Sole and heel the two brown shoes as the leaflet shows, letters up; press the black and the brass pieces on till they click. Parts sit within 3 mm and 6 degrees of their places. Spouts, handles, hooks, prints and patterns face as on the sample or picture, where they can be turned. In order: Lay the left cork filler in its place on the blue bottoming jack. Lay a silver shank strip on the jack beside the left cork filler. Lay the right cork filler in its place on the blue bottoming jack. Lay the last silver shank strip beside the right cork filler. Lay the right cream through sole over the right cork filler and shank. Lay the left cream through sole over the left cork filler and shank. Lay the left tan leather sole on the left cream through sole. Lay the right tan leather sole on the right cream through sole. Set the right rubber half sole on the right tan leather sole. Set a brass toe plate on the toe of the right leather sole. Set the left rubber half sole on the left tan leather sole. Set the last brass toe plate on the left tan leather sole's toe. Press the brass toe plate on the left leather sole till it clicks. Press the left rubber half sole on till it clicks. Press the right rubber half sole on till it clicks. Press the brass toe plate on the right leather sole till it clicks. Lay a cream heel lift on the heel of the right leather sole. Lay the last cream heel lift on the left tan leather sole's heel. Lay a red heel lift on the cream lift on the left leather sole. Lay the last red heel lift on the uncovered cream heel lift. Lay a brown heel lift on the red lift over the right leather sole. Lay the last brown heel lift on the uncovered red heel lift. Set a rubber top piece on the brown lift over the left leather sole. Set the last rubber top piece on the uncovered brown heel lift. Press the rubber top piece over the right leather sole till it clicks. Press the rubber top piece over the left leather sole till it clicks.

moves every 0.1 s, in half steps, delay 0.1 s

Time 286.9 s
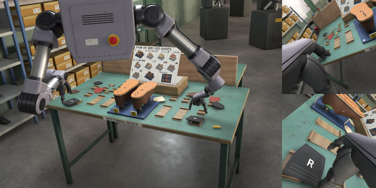C524 R573694623499600501422499563064t515492624i525600626m505544575r489540566l473538560e569599550 L375653613499599516487516402096t515510624i525400626m505396626r489460566l473463559e375609501

R488542491500498500500
R490544492
R494542496
R498532500
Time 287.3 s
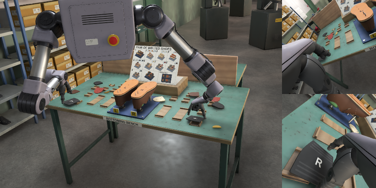C524 R571703621499600501421498562064t515492624i525600626m505544575r489540566l473538560e564604553 L375653613499599516487516402096t515510624i525400626m505396626r489460566l473463559e376609501

R498524500
hold
R500504498
Rt500501500
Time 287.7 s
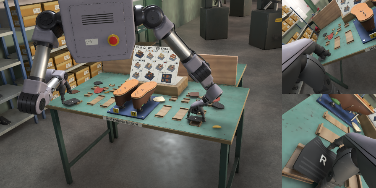C524 R571707621499600501421498562065t515492624i525600626m505544575r489540566l473538560e560607556 L375653613499599516487516402096t515510624i525400626m505396626r489460566l473463559e376609501

Rt500502500
Rt500505500
Rt500506500
Rt500506500
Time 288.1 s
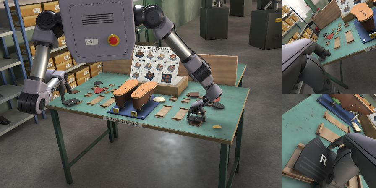C524 R571707621499600501421499562063t515494624i525600626m505544575r489540566l473538560e560607556 L375653613499599516487516402096t515510624i525400626m505396626r489460566l473463559e376609501

Rt500507500
Rt501508502i500493502m500500499l500500499
Rt501519502i499479503m500500497r500500498l500500498
Rt501531500i497467501r500500497l500500497
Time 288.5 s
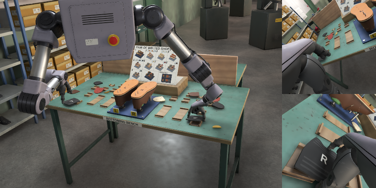C524 R571707621499600501421499562057t515498625i525597627m505544574r489540565l473538559e560607556 L375653613499599516487516402096t515510624i525400626m505396626r489460566l473463559e375609501

Rt502535499i498467500m500500497
Rt501529497i498475497m500500497r500500497l500500498
Rt502533490i498468489m500500497r500500497l500500498
Rt502539486i497464485m500500497l500500498
